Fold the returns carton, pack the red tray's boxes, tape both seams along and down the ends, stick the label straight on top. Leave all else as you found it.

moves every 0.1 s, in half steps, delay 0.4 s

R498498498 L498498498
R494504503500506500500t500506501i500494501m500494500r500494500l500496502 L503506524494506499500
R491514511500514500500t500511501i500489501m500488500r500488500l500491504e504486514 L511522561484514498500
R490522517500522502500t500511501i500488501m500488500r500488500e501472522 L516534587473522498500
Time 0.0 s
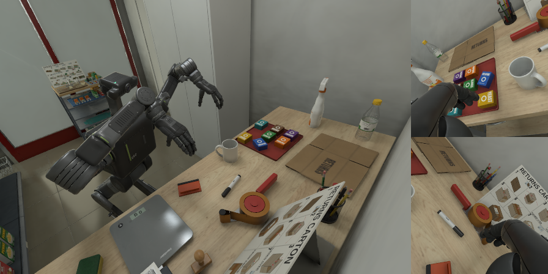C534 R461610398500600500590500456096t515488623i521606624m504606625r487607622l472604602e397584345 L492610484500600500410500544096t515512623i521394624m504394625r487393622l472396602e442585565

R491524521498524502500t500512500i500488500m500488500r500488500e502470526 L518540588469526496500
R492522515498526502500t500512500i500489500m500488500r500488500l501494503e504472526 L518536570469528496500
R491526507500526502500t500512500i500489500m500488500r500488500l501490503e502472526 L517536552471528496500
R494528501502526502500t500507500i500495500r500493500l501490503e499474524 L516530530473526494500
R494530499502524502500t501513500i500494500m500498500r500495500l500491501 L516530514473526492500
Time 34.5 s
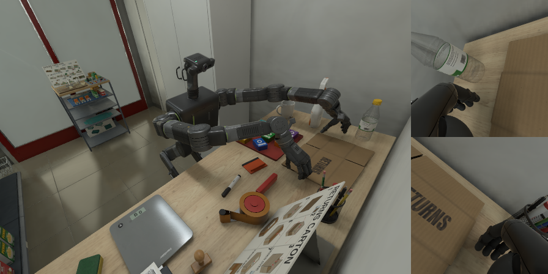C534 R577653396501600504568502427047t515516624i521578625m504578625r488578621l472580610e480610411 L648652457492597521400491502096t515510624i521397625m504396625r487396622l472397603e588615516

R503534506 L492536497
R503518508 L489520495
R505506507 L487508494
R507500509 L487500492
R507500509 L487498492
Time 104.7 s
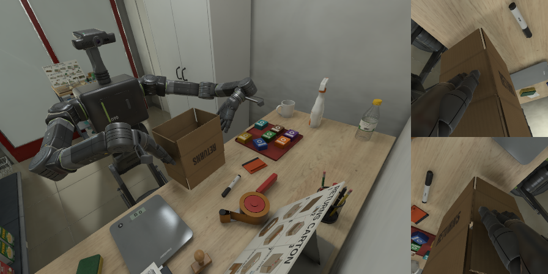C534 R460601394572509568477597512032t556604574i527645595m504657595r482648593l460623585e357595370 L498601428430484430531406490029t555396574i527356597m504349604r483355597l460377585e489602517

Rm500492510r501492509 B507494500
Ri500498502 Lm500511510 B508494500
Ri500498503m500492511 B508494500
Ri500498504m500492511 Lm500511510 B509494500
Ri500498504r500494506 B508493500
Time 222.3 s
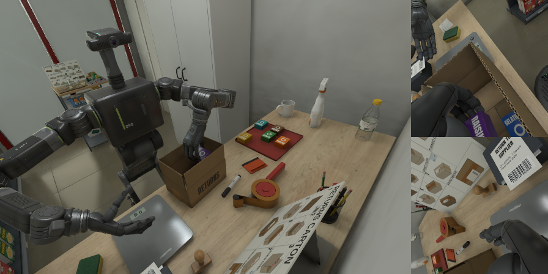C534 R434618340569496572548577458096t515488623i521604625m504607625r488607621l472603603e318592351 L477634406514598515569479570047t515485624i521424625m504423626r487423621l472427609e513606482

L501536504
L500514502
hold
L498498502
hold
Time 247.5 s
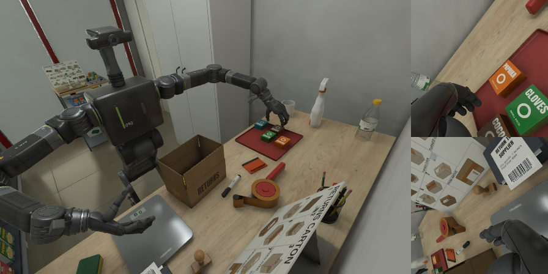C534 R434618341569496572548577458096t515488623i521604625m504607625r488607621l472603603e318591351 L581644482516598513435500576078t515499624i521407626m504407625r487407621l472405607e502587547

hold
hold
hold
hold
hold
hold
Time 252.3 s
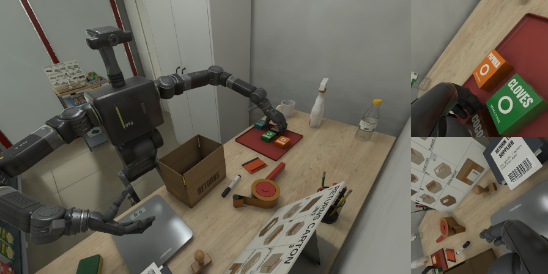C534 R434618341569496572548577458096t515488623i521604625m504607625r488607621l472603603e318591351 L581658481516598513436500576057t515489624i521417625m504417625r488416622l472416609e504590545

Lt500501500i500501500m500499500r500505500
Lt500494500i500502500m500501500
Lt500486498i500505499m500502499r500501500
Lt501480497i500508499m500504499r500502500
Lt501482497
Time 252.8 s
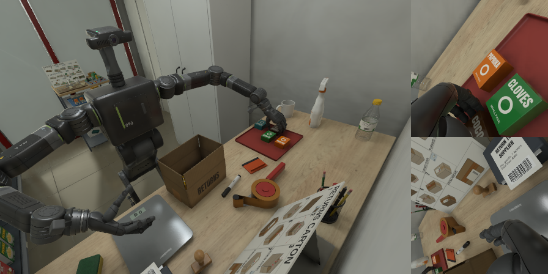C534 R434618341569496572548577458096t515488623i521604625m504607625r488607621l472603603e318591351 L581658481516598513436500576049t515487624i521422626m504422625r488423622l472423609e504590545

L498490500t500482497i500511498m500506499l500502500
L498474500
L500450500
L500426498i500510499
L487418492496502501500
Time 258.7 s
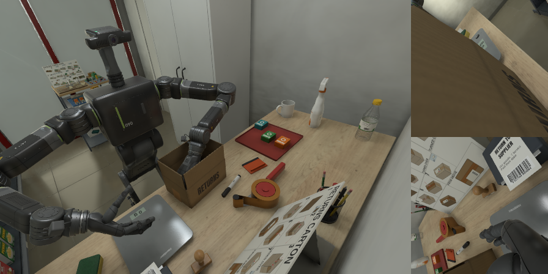C534 R434619340569496572548577458096t515488623i521604625m504607625r488607621l472603603e318591351 L464657390510598481570507571047t515484624i521423625m504423625r488423622l472426609e515595481

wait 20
Lt499490499i500505500m500503500r500502500
Lt500499500i500501500m500501500r500501500
Lt500501500i500499500m500499500r500499500l500499500
Lt500501500i500498500m500498500r500498500l500498500
Lt500501500i500498500m500497500r500497500l500497500
Lt500502500i500497500m500497500r500497500l500496500
Lt500507500i500493500m500493500r500492500l500488500
Lt500512500i500488500m500488500r500487500l500483498
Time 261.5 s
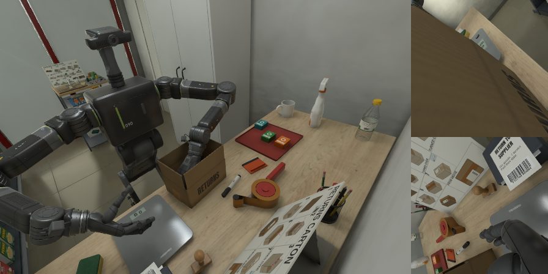C534 R434619340569496572548577458096t515488623i521604625m504607625r488607621l472603603e318591351 L464657390510598481570507571051t516487624i521421626m504421625r488422622l472425609e515595481

Lt500514500i500486500m500486500r500485500l500483496
hold
L500498502m500494500
Lm500496500
L500492502
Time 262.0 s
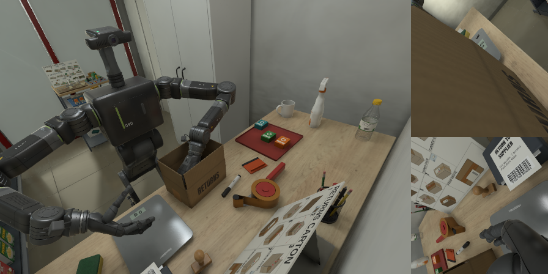C534 R434619340569496572548577458096t515488623i521604625m504607625r488607621l472603603e318591351 L464657390510598481570507571078t515500625i521406626m504407626r488406622l472405607e515595481

L498478502m500497499
L500452502m500498499
L500420502
L497394506
L486380516e503438508
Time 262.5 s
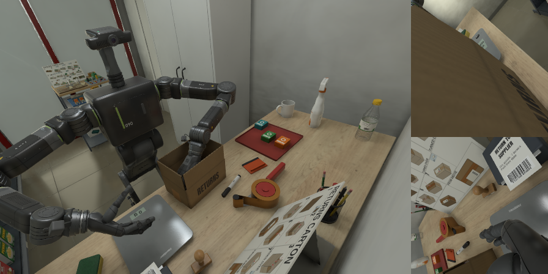C534 R434619340569496572548577458096t515488623i521604625m504607625r488607621l472603603e318591351 L464656390510598481570507571085t516503625i521404626m504403626r488403622l472402606e515594481

L479376523m500501500e501436508
L477376523e501436510
L483376521e497438508
L491376511e494440503
L511396521m500501501e499456522
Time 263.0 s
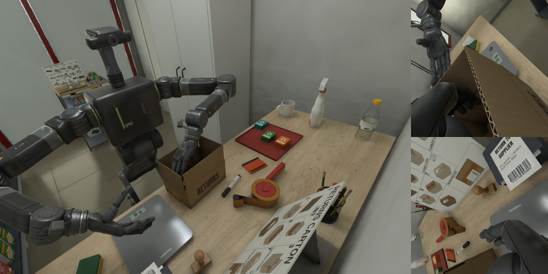C534 R434618340569496572548577458096t515488623i521604625m504607625r488607621l472603603e318591351 L462632392510598480570507571085t515503625i521404626m504402625r488403622l472402606e516582483

L539432551500502502500e507484562
L568470581503502504500m500501500e512512599
L582490594503504504500e507522610
L586496593505504503500
L585498591505504503500
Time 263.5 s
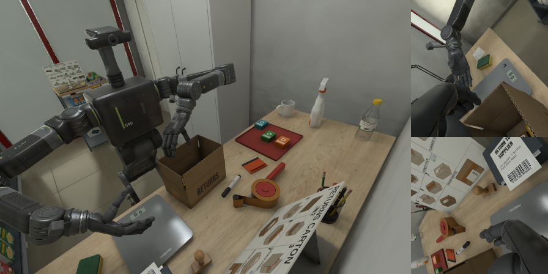C534 R434619340569496572548577458096t515488623i521604625m504607625r488607621l472603603e318591351 L462607397510598481570507571085t515503625i521404626m504403626r488403622l472402606e516571489

L585502587507504505500
L588508585507504505500
L590512584507502505500e479516584
L592514582507502505500
L592516582507502505500
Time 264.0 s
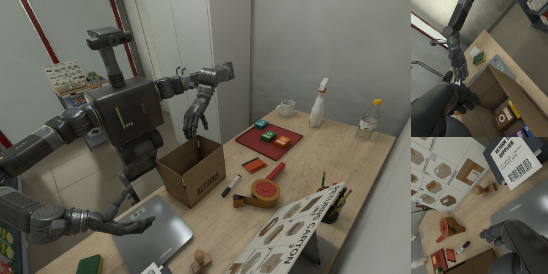C534 R434618340569496572548577458096t515488623i521604625m504607625r488607621l472603603e318591351 L484606421506598483572508568084t515503625i521404626m504404625r488403622l472402606e516577514

L590520580507504505500
L590524580507502505500
L590526578508502503500
L590530578508502503500
L587530577508502503500
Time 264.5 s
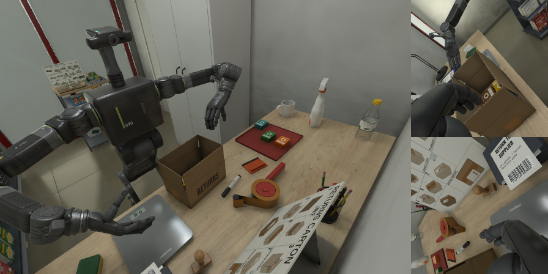C534 R434618340569496572548577458096t515488623i521604625m504607625r488607621l472603603e318591351 L503609438501599487574508567084t515503625i521404626m504404625r488403622l472402606e511581532

L585534575508502503500
L585536575508502501500
L583538577508502499500
L582540580508502499500e502498502
L580542580508502499500
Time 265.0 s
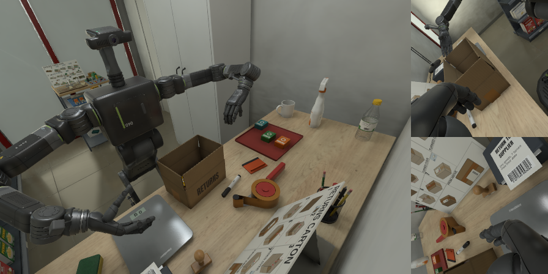C534 R434618340569496572548577458096t515488623i521604625m504607625r488607621l472603603e318591351 L524617457498600493574507567084t515503625i521404626m504404625r488403622l472402606e508584538

L577544578508502497500
L576548578
L574550581507500495500
L570550581507500495500
L566550584507500493500
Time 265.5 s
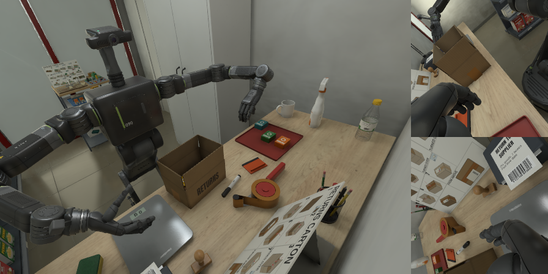C534 R434618341569496572548577458096t515488623i521604625m504607625r488607621l472603603e318591351 L544627476497600498576503565084t515503625i521404626m504404625r488403622l472402606e508584538

L562552586505500491500
L560552586505500489500
L548542572505500491500
L528524543
hold
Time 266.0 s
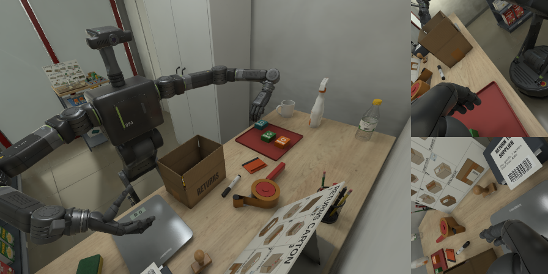C534 R434618341569496572548577458096t515488623i521604625m504607625r488607621l472603603e318591351 L562641498502600503575497566084t515503625i521404626m504404625r488403622l472402606e510587533

hold
hold
hold
hold
L498498498
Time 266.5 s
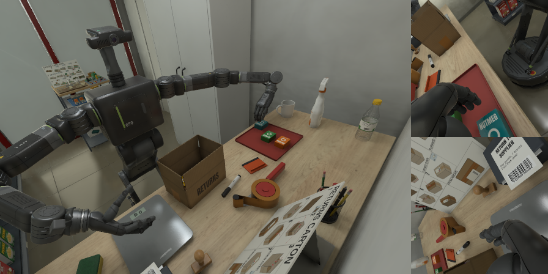C534 R434618341569496572548577458096t515488623i521604625m504607625r488607621l472603603e318591351 L567645506505600504575494565084t515503625i521404626m504404625r488403622l472402606e512589528

L497498496
hold
hold
hold
hold
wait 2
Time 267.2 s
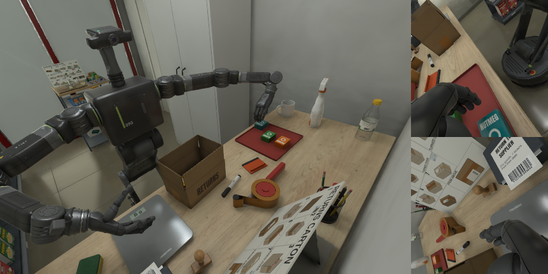C534 R434618341569496572548577458096t515488623i521604625m504607625r488607621l472603603e318591351 L567645505505600504575493565084t515503625i521404626m504404625r488403622l472402606e512589528

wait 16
L498524500
L498548502e501512492
L498562502e500516488
L498552500
L498540498
L498526500
L498512500
hold
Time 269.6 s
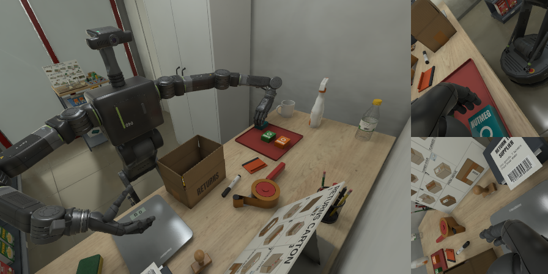C534 R434618341569496572548577458096t515488623i521604625m504607625r488607621l472603603e318591351 L567655505505600504575493565084t515503625i521404626m504404625r488403622l472402606e513592526

hold
hold
hold
hold
Lt500498500i500501500m500502500r500501500l501510503
Lt500496500i500503500m500505500r500504500l501515504
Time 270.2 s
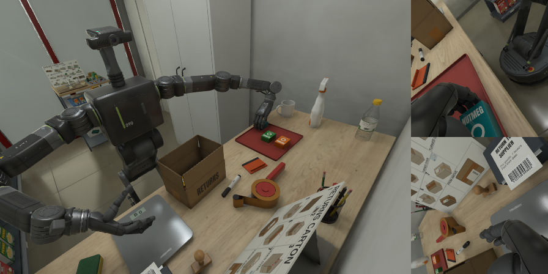C534 R434618341569496572548577458096t515488623i521604625m504607625r488607621l472603603e318591351 L567659505505600504575493565084t515503625i521404626m504404625r488403622l472402606e513593525

Lt499496500i500503500m500505500
Lt499496500i500503500m500505500r500504500l500508501
Lt500496500i500503500m500505500r500504500l500505500
Lt500496500i500503500m500505500r500504500l500504500
Lt500496500i500503500m500505500r500504500l500504500
Lt500496500i500503500m500505500r500504500l500504500
Lt500501500i500503500m500499500r500504500l500504500
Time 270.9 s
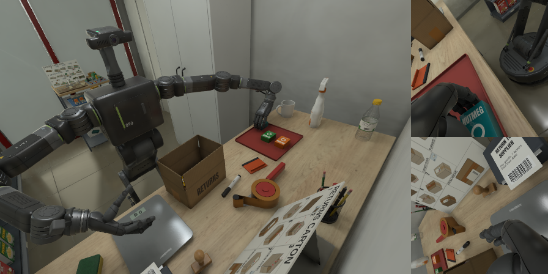C534 R434618341569496572548577458096t515488623i521604625m504607625r488607621l472603603e318591351 L567659505505600504575493565072t515497625i521409626m504411625r488409622l473420609e513593525

Li500503500m500499500r500505500l500504500
Li500503500l500504500
Li500503500r500499500l500504500
Li500504500l500505500
Lt500498500i500499500m500501500r500500499l500492500
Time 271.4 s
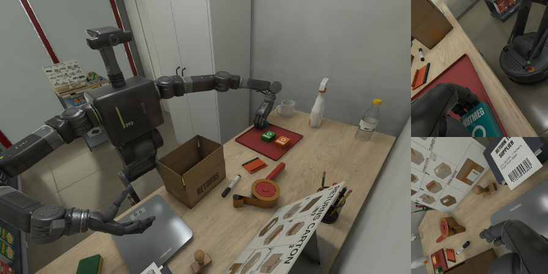C534 R434618341569496572548577458096t515488623i521604625m504607625r488607621l472603603e318591351 L567659505505600504575493565069t515497625i521413626m504412625r488414622l473425609e513593525

Lt500491500i500503500m500502500r500501500l500487500
Lt500484500i500506500m500504500r500502500
L498496500t500482500i500509500m500504500r500503500
L498480500t501482499i500511499m500506499
L498460500i500512499l500501500
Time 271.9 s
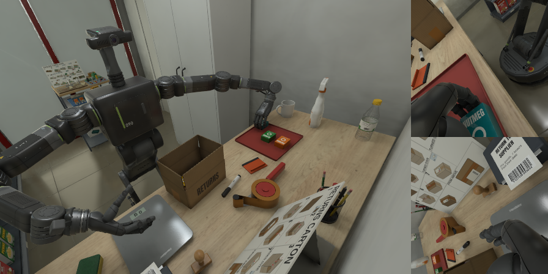C534 R434618341569496572548577458096t515488623i521604625m504607625r488607621l472603603e318591351 L567659505505600504575493565067t515496624i521414626m504413625r488414622l472419610e513593525

L498434500
L495418497t500483499r500503500
L476418475500498500500i500510499r500503500
L451432450
L430442431500496500500
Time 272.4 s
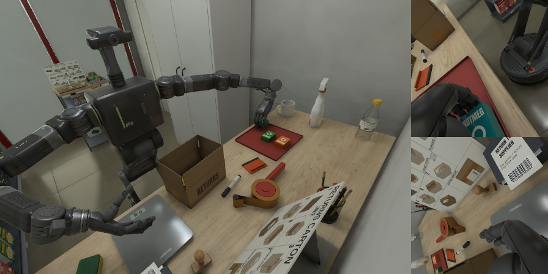C534 R434618341569496572548577458096t515488623i521604625m504607625r488607621l472603603e318591351 L567653506505600504575493565065t516494624i521415625m504415625r488415622l472417609e512591527

L421442422
L420440420
L418440419498498502500
L420444418498496502500
L418446419
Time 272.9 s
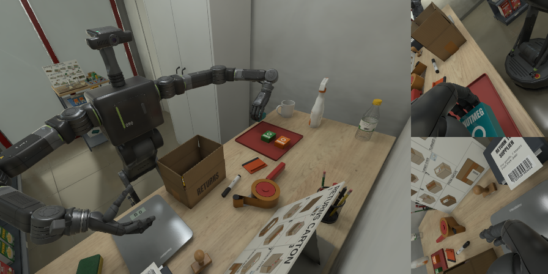C534 R434618341569496572548577458096t515488623i521604625m504607625r488607621l472603603e318591351 L557637494506600505574493567065t516495624i521415625m504415625r488415622l472418609e507586539

L418446419
L418448419498500502500e507490493
L418452419e512490484
L418454417498500502500e515490476
L418456419e518492471
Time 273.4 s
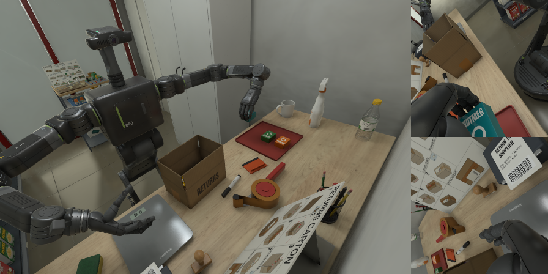C534 R434618341569496572548577458096t515488623i521604625m504607625r488607621l472603603e318591351 L538624475505600505573493568065t516495624i521415625m504415625r488415622l472418609e505584543

L416458417498500502500e521490463
L414460417e520488455
L413464415498500502500e521486449
L416468417e522486442
L413472415e523482432
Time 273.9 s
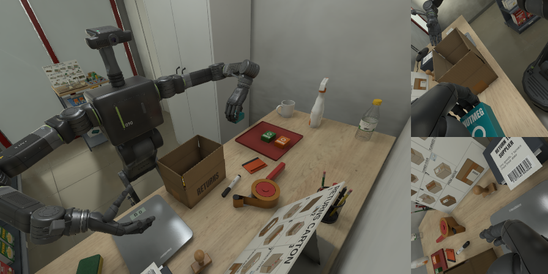C534 R434618341569496572548577458096t515488623i521604625m504607625r488607621l472603603e318591351 L518613456504600504573494568065t516495624i521415625m504415625r488415622l472418609e509582536

L413476415e522482426
L413480413e519478421
L415486411498498500500
L415492413500498500500
L415496411
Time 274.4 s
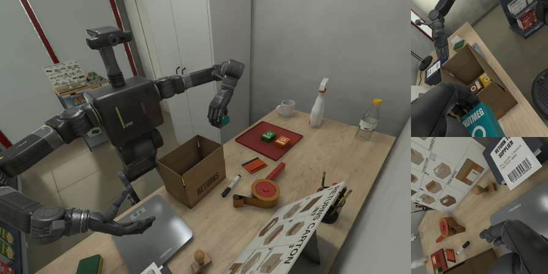C534 R434619340569496572548577458096t515488623i521604625m504607625r488607621l472603603e318591351 L498606435503600504573495568065t516495624i521415625m504415625r488415622l472418609e514578521

L413502411500498498500
L415510411500496498500e493480392
L417516413502496498500e488480397
L439540436t499482499i499510500e489498423
L466572470e497524462
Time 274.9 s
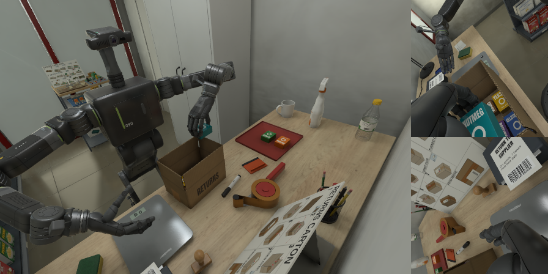C534 R434618340569496572548577458096t515488623i521604625m504607625r488607621l472603603e318591351 L477605414504600504572494569065t516495624i521415625m504415625r488415622l472418609e517573498

L486596504e506542501
L491604519e508548515
L487604524e506544513
L483604521
L486600514
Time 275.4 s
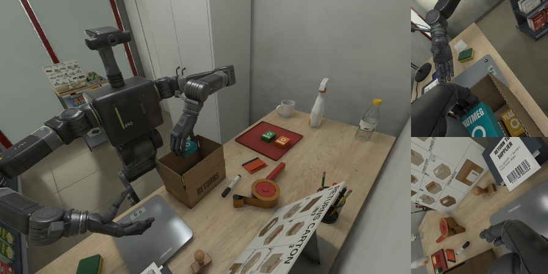C534 R434619340569496572548577458096t515488623i521604625m504607625r488607621l472603603e318591351 L464620402505600506571493570065t515495624i520415625m504415625r487415622l472418609e515575483

L493604509
L499584504
L501556504
L500526502498500498500
hold
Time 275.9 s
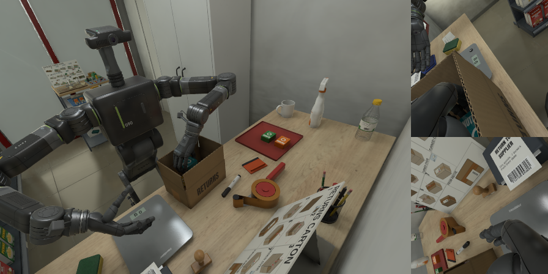C534 R434619340569496572548577458096t515488623i521604625m504607625r488607621l472603603e318591351 L462642405504600506571493570065t515495624i520415625m504415625r487415622l472418609e516586485

hold
L501498504
hold
hold
hold
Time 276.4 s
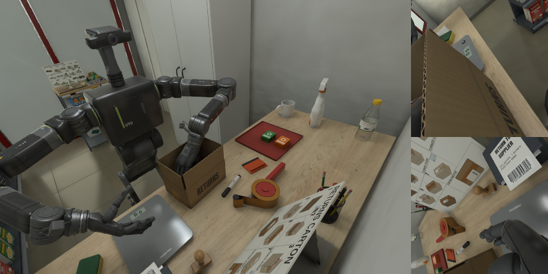C534 R434618340569496572548577458096t515488623i521604625m504607625r488607621l472603603e318591351 L462650404505600505571493570065t515495624i520415625m504415625r487415622l472418609e516590485

L501498506
hold
hold
hold
hold
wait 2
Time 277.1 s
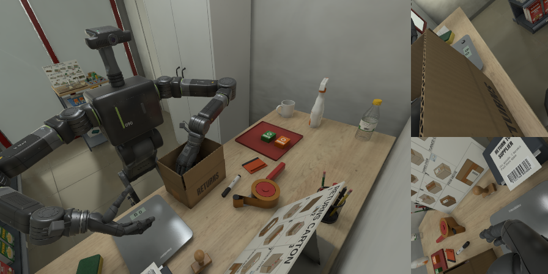C534 R434619340569496572548577458096t515488623i521604625m504607625r488607621l472603603e318591351 L462650405505600505571493570067t515496624i520414625m504414625r487415622l472417609e516590485

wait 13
Lt499488500i500507500m500503500
Lt500496500i500502500m500501500r500501500
Lt500501500i500499500m500499500r500499500l500499500
Lt500501500i500499500m500499500r500498500l500498500
Lt500501500i500498500m500498500r500497500l500497500
Lt500502500i500497500m500497500r500497500
Lt500506500i500493500m500493500r500492500l500492499
Lt500507500i500492500m500492500r500491500l500489497
Lt500504500l500490497
Lm500497500
L501496504
L501482504
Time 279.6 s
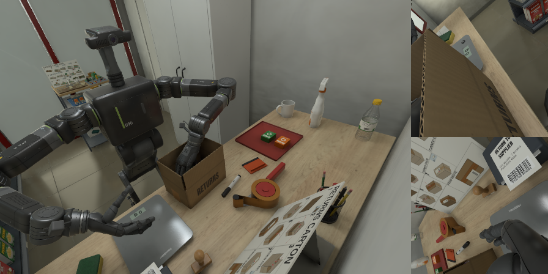C534 R434618340569496572548577458096t515488623i521604625m504607625r488607621l472603603e318591351 L462650405505600505571493570081t515502624i521407625m504407625r487406622l472408608e516590485

L501464504
L498436502e502462500
L500414500
L505400495
L513394490
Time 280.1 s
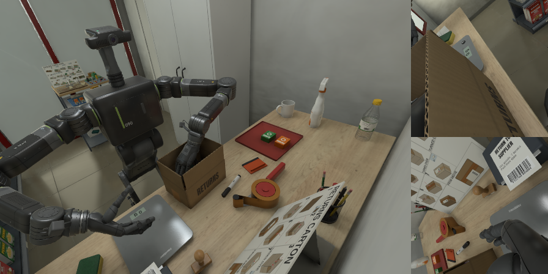C534 R434619340569496572548577458096t515488623i521604625m504607625r488607621l472603603e318591351 L462648405505600505571493570084t515503624i521404625m504404625r487404622l472403606e516589485

L516394486
L518394485
L512392488e492448489
L516400502
L539428531498500502500
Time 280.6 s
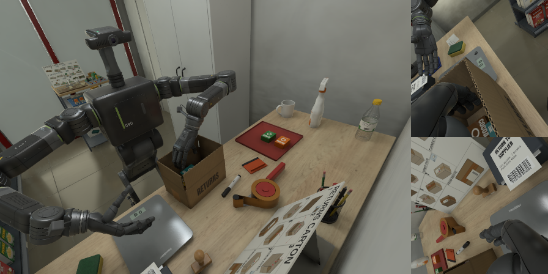C534 R434618340569496572548577458096t515488623i521604625m504607625r488607621l472603603e318591351 L464626403505600505571493570084t515503624i521404625m504404625r487404622l472403606e516579485

L569460559499500504500
L589482576499502506500
R503496506 L596492578499502506500e507520594
L593498574497502505500e501516591
L595504572496502503500
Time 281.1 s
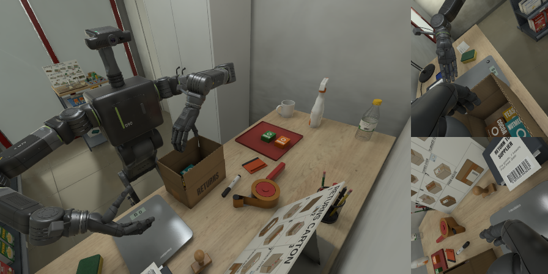C534 R434619340569496572548577458096t515488623i521604625m504607625r488607621l472603603e318591351 L471606406504600504571494570084t515503624i521404625m504404625r487403622l472403606e516572490

L593510570
L594514570498502500500
L592522568498502498500
L594526568498504498500e488514556
L592530566
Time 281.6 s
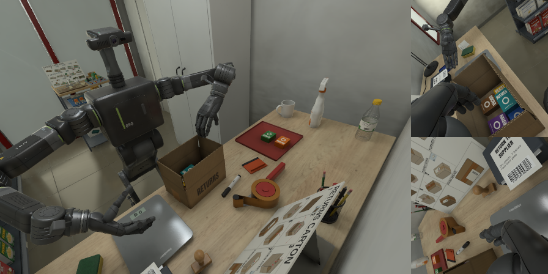C534 R434618340569496572548577458096t515488623i521604625m504607625r488607621l472603603e318591351 L494606423501600501572499569084t515503624i521404625m504404625r487403622l472403606e516577511

L592534564499502496500
L589540562497502496500
L587540561497502494500
L587544561497502494500
L585546561499502494500
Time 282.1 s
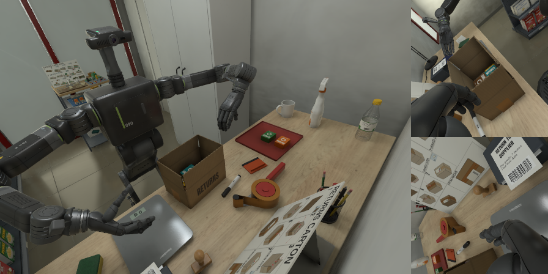C534 R434618340569496572548577458096t515488623i521604625m504607625r488607621l472603603e318591351 L516613439501600499574499568084t515503624i521404625m504404625r487403622l472403606e514581524

L585550561499502494500e496504513
L583550559499502494500
L583554559499502494500
L581556561499502494500
L579558562501502494500
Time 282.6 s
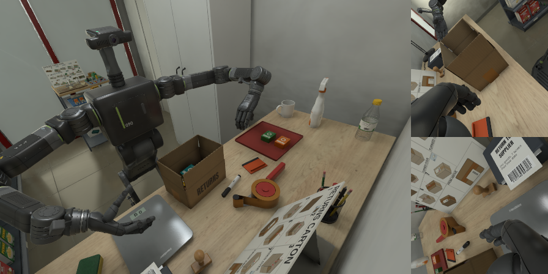C534 R434618341569496572548577458096t515488623i521604625m504607625r488607621l472603603e318591351 L537624453505600497575498566084t515503624i521404625m504404625r487403622l472403606e512584529

L577558560501502492500
L577558560
L570556555501500494500
L543534536
hold
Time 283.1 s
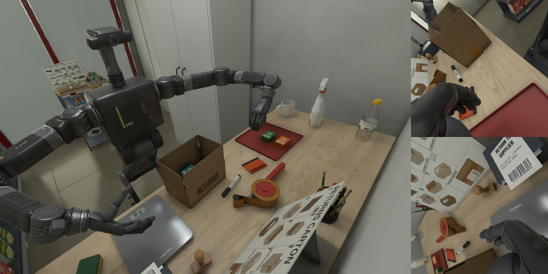C534 R434618341569496572548577458096t515488623i521604625m504607625r488607621l472603603e318591351 L559639469510599496576495565084t515503624i521404625m504404625r487403622l472403606e513587527

L500498502
L496496499500500498500
hold
hold
hold
